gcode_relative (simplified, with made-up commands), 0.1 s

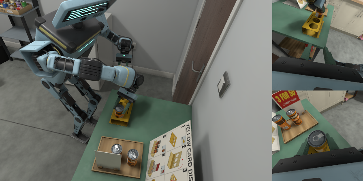R 517 -233 921, -13 -80 -59, -99 15 1, 53. L 385 80 937, 28 -80 -53, -94 -34 1, 40. Base. Camera 789 -795 1723, -22 67 -71, 92 39 8

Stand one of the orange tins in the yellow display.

T1 G91 G1 X0.2 Y0.7 Z-8.0 A0.0 B0.0 C0.0 S43.4
